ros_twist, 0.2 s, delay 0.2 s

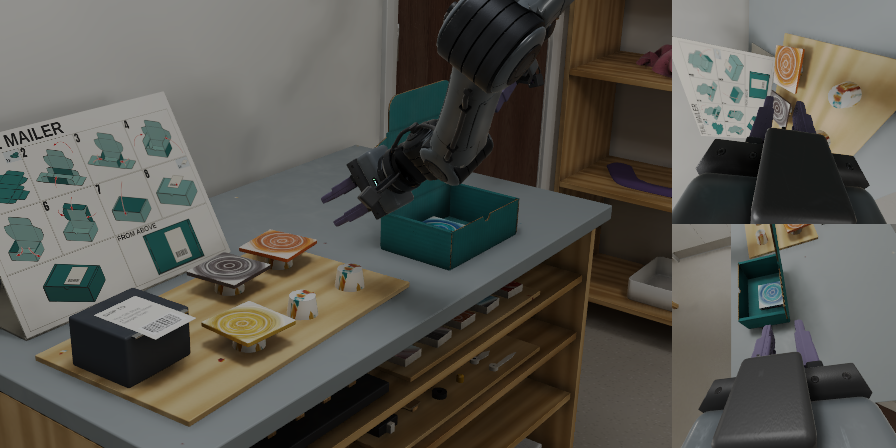R 523 -166 1045, 0 79 -62, 100 0 -1, 31. L 477 339 983, 80 5 -60, -60 -4 -80, 30. Base. Camera -485 1524 1548, 59 -72 -36, -77 -63 1

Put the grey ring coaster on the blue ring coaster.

right_twist: {linear: {x: 0.000, y: 0.000, z: 0.000}, angular: {x: 0.00, y: 0.00, z: 0.00}}
right_gripper: {position: 0.031}
left_twist: {linear: {x: 0.093, y: 0.227, z: -0.010}, angular: {x: -0.03, y: -0.05, z: 0.11}}
left_gripper: {position: 0.030}
cmd_vel: {linear: {x: 0.000, y: 0.000}, angular: {z: 0.00}}
